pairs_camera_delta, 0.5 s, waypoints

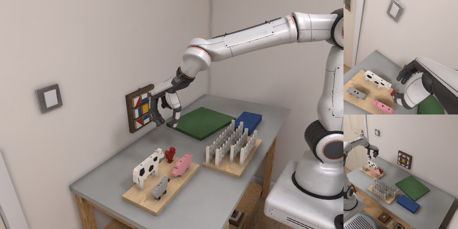R -19 28 973, 7 90 43, -82 -19 54, 40, tips 21 36 176, 33 98 178, 9 98 178, -14 57 94, -30 56 85. Base. Camera 1453, -4 -91 -41

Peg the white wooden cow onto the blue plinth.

position x=-64 y=+94 z=-1 rotation rx=+22.4 ry=+3.7 rz=-13.9 grip=+1 thumb thumb_x=+0 thumb_y=-1 thumb_z=+0 index index_x=+0 index_y=-1 index_z=-1 middle middle_x=+0 middle_y=+0 middle_z=+0 ring ring_x=+0 ring_y=+0 ring_z=+0 little little_x=+0 little_y=+0 little_z=+0 | base forward=+0 left=+0 turn_left=+0.0
